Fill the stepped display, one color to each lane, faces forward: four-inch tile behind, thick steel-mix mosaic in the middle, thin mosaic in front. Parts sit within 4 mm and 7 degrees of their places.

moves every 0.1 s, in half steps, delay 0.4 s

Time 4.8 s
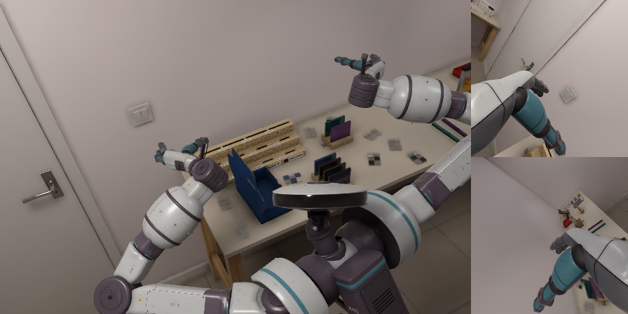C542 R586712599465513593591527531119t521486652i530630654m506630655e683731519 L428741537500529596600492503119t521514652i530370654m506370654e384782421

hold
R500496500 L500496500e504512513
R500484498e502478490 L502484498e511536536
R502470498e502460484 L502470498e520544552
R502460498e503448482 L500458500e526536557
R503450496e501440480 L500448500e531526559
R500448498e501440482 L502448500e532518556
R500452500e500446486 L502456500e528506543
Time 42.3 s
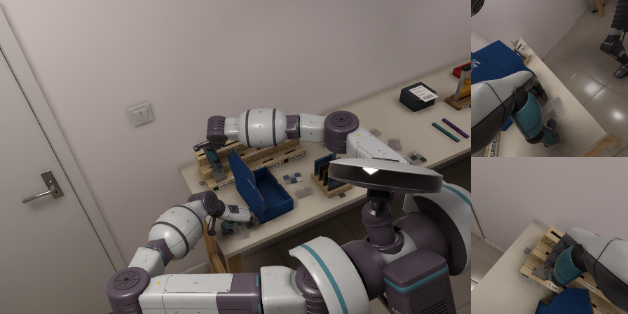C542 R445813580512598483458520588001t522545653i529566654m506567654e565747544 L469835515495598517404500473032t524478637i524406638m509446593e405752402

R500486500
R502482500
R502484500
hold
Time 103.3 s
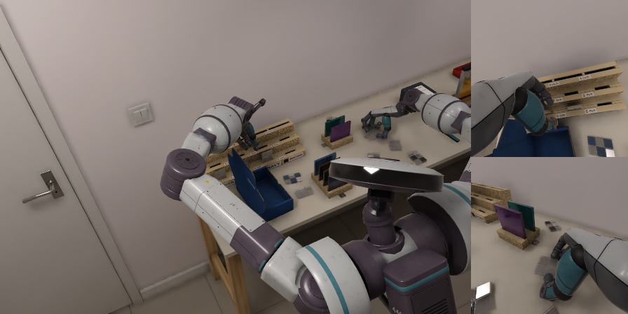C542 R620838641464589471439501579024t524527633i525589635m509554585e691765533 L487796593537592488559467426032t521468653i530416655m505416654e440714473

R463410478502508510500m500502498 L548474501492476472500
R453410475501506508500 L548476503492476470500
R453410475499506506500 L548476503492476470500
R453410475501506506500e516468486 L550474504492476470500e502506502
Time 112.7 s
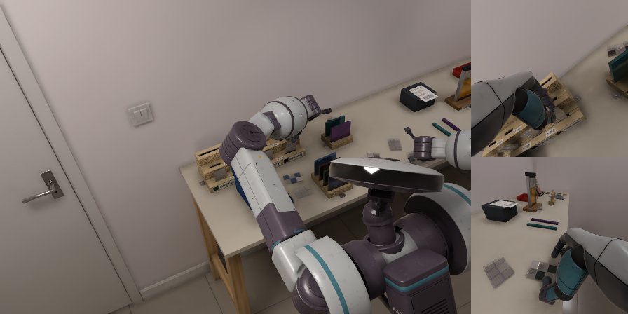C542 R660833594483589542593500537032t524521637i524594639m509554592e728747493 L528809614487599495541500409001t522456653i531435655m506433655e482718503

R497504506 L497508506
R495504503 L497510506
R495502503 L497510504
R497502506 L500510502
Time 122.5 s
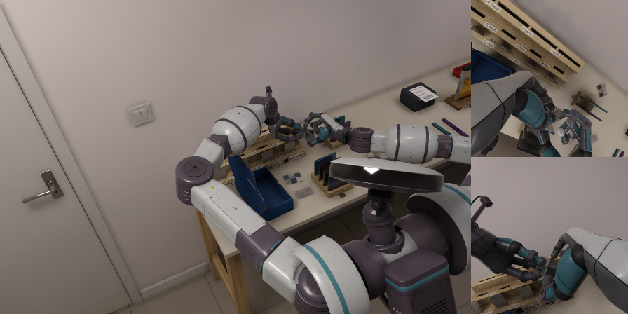C542 R539792599417553517501470596030t523523635i525592636m509555579e694775529 L534789597587547515549415480003t521457653i530434655m506432654e444731483

R502498500m500501504 L498498500
R508496499 L490494498
R518492499500500498500 L478488497500502502500
R535490497497500491500 L462480494501506506500
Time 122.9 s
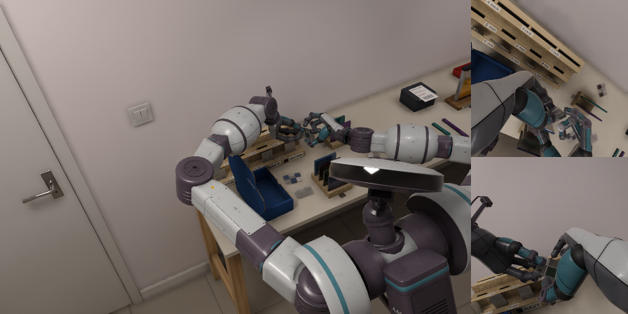C542 R539792599417553517501470596033t523521637i524595639m509553590e694775529 L534789597587547515549415480003t521457653i530434655m506432654e444731483

R541496494495498483500 L446472494504512513500
R524516486492496472500 L434474492507518521500e490470486
R498540475489496466500e485468520 L428484495506524527500e496466487
R471560467490496462500e462484535 L424496496506526529500e496474489
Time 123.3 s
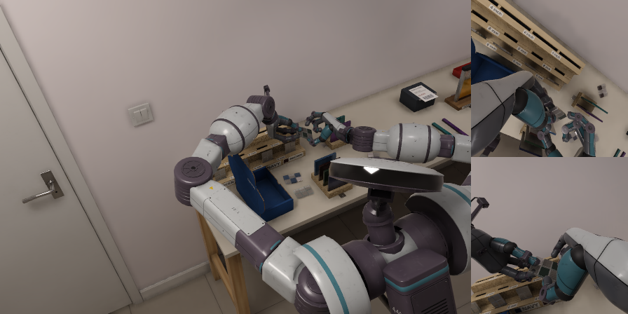C542 R542792599417554517501471596032t524522636i524595639m509554593e695774528 L531787597587548514550416480003t521457653i530434655m506432654e444731482

R455568463490496462500e443496544 L421500498508524530500e494480489
R448576458488496462500e430506550 L421508498508524530500e494484489
R448572458490496462500e421508551 L424502496508524530500
R450572460490496462500e415510550 L426502495506524529500
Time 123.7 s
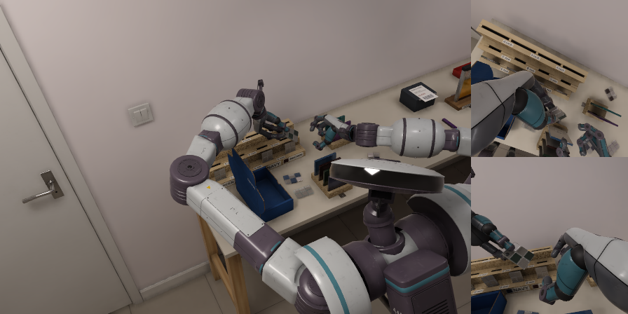C542 R546797595430570512493477597032t524522636i524595639m509554593e698766528 L516783595579561504559426468003t521457653i530434655m506432654e441726478

R453572464489496464500e414510545 L428502495506524529500
R461572476491496466500e419512538 L426502497508524530500
R472566486492496472500e433512528 L424504494508524530500
R483550493495498481500e451506519 L426506495508524530500
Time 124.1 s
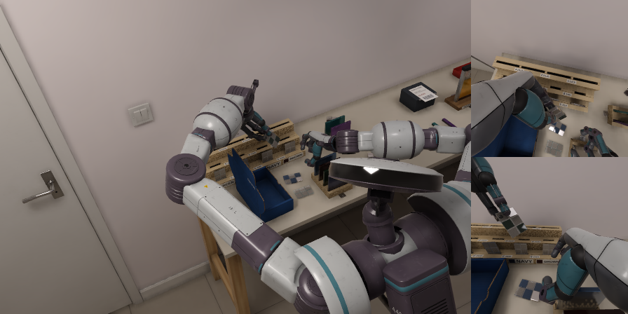C542 R536815586452587503485488598032t524522636i524595639m509554593e684767538 L498785594564577494566442452003t521457653i530434655m506432654e440722476

R490530498498500488500e468504511 L428502495508526530500
R496512499499500494500 L428502493508526530500
L428504493508524530500
L428506493508524530500
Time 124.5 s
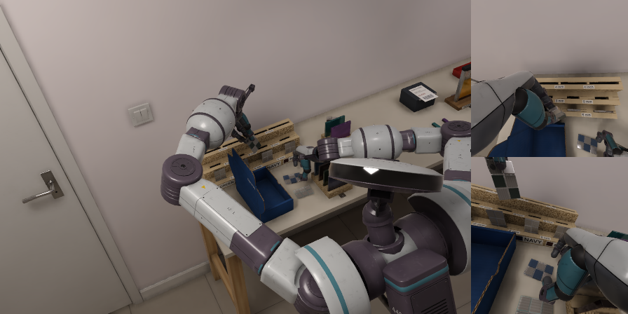C542 R529830580472596496481498598032t524522636i524595639m509554593e667770546 L481786593544589488566459437003t521457653i530434655m506432654e438719472

L426506493508524530500e482494475
L428508493508524530500e482492473
L438516494508522528500e483498477
L458536500506520525500e488508486
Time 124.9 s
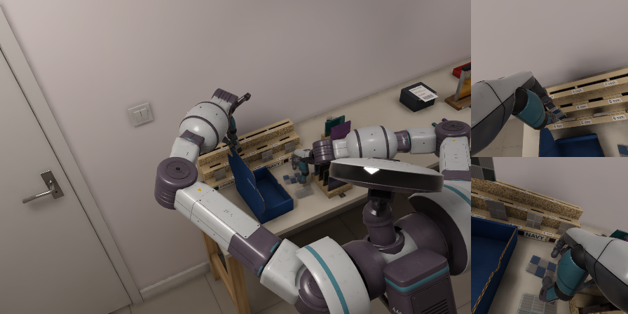C542 R528833580476597495481500598032t524522636i524595639m509554593e663770548 L464787592521597487560477423003t521457653i530434655m506432654e434717468

L477550505505518521500e494516499
L491546509504512515500e497518504
L497534506503508509500e499512504
L500516502501504504500
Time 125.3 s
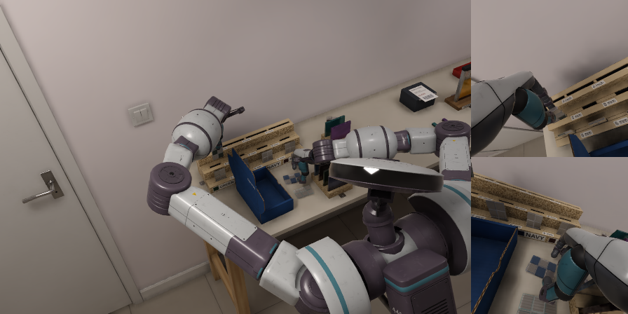C542 R528833580476597495481500598032t524522636i524595639m509554593e663770548 L448790591498600491548493413003t521457653i530434655m506432654e430716462

hold
hold
hold
R500502500 L502504500
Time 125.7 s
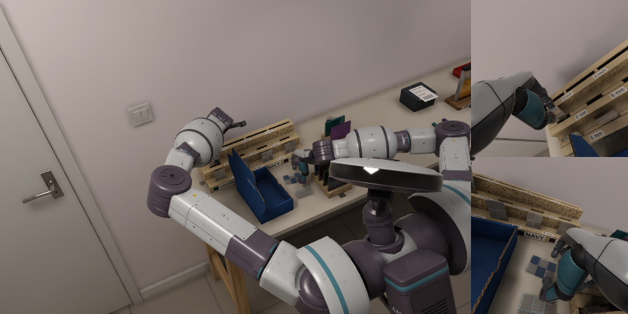C542 R528833580476597495481500598032t524522636i524595639m509554593e663771548 L446799592488599494541499409003t521457653i530434655m506432654e429720463

R498504500 L502506502499496496500
R494504499 L501508504497494493500
R492504499 L499510506497494495500
R494504499 L499512504498498498500
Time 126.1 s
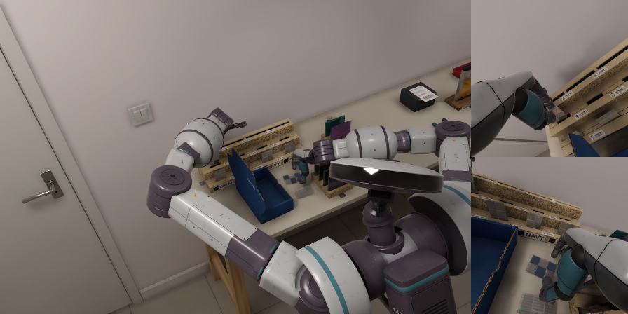C542 R528833580476597495481500598032t524522636i524595639m509554593e663771548 L446799592487599494541500409003t521457653i530434655m506432654e430720463

R496504499 L499510504t503483494m500505498
R494504499 L497506504
R492504499 L504504503
R492504499 L506504501
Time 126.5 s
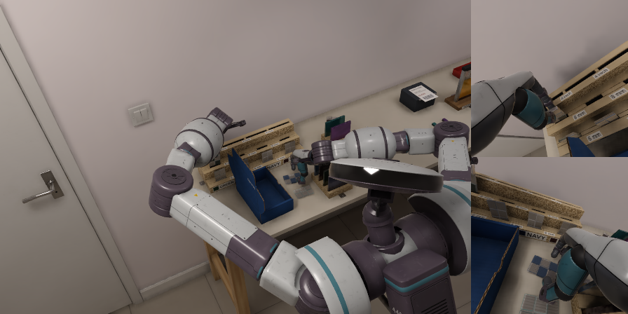C542 R527834580476597495481500598032t524522636i524595639m509554593e662771548 L446801593491599492544497410003t521457653i530434655m506432654e430721464

R492504499 L500506498501500496500
R492506499 L494508497504500490500
R492506499 L493508495505500491500
R494504497 L493510495504500490500
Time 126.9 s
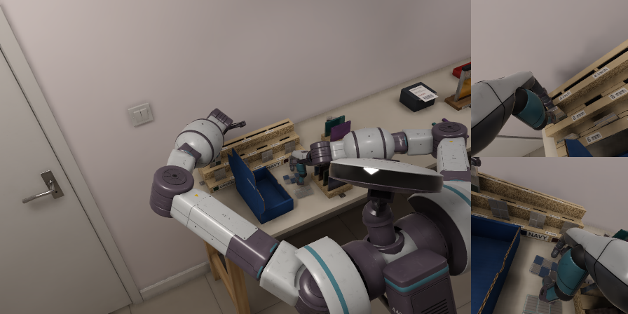C542 R526835580476597495481500598032t524522636i524595639m509554593e661772548 L447803594491599492543497410003t521456653i530434655m505432654e431722465

R496502499 L493510495504500490500
R496504499 L492510497504500490500
R496506499 L492508497503500492500
R496506499 L492510497503500494500
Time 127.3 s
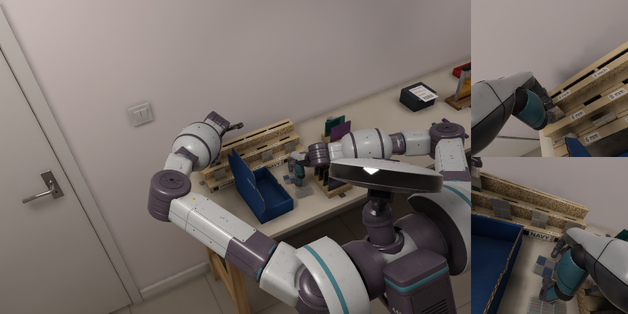C542 R524836580476597495480500598032t524522636i524595639m509554593e659773549 L446804593497600494543496410003t521457653i530434655m505432654e429724463

R496508499 L496510497503500496500
R498510498 L500508498e498496498
R500510500 L500508500e502494502
R500510502 L500510500e500500502
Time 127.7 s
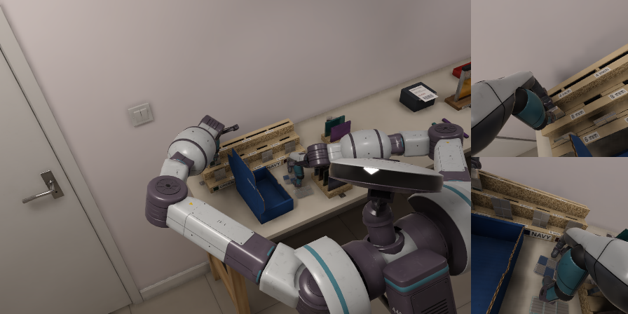C542 R523837580476597495481500598032t524522636i524595639m509554593e658773549 L444807592503600497543496410003t521457653i530434655m505432654e426727460

R500508500 L500512500e500506500
hold
hold
Rt500503497i500497496 L500506500t501490497i500507497m501503499
